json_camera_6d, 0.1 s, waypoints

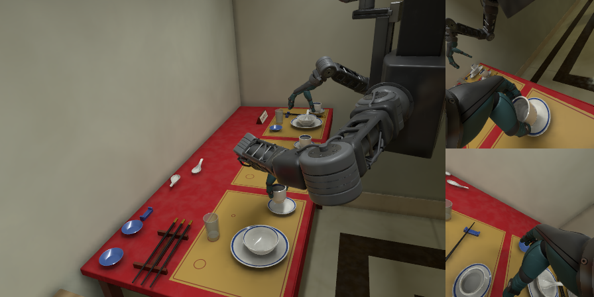R 378 -192 1440, 11 89 44, -79 -19 59, 96, tips 15 -12 123, 21 106 124, 4 106 125, -13 107 122. L 188 143 1026, 11 90 42, -75 35 -56, 48, tips 15 -14 124, 24 -77 125, 6 -76 125, -10 -43 55. Base. Camera 1435, -11 -89 -44
{"right": {"position": [0.378, -0.192, 1.440], "rotation": [-0.609, 0.406, -0.681, -0.786, -0.192, 0.588], "gripper": 0.096, "thumb": [0.015, -0.012, 0.123], "index": [0.021, 0.106, 0.124], "middle": [0.004, 0.106, 0.125], "ring": [-0.013, 0.107, 0.122]}, "left": {"position": [0.188, 0.143, 1.026], "rotation": [0.650, 0.258, -0.714, -0.752, 0.354, -0.556], "gripper": 0.048, "thumb": [0.015, -0.014, 0.124], "index": [0.024, -0.077, 0.125], "middle": [0.006, -0.076, 0.125], "ring": [-0.010, -0.043, 0.055]}, "base": [0.000, 0.000, 0.000]}

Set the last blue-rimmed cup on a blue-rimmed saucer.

{"right": {"position": [0.377, -0.193, 1.440], "rotation": [-0.609, 0.407, -0.681, -0.785, -0.192, 0.588], "gripper": 0.096, "thumb": [0.015, -0.012, 0.123], "index": [0.021, 0.106, 0.124], "middle": [0.004, 0.106, 0.125], "ring": [-0.013, 0.107, 0.122]}, "left": {"position": [0.203, 0.172, 1.040], "rotation": [0.616, 0.277, -0.737, -0.780, 0.341, -0.525], "gripper": 0.033, "thumb": [0.016, -0.025, 0.123], "index": [0.024, -0.071, 0.125], "middle": [0.006, -0.070, 0.124], "ring": [-0.010, -0.043, 0.055]}, "base": [0.000, -0.001, 0.000]}
